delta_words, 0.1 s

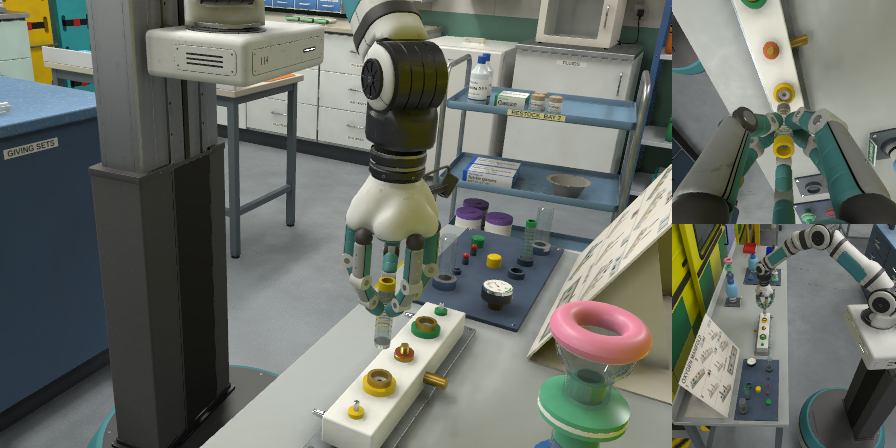R 72 359 664, -1 100 0, -15 0 -99, 13, tips 0 -15 147, 14 -4 147, 9 11 147, -9 11 147, -14 -5 146. Base. Camera 515, 2 38 93, 100 -4 0

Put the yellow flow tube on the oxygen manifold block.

R left 1 down 27 near 1 tipaway 0 close 13t500514492i483508489m491484490r512484488l517504490 B500500500
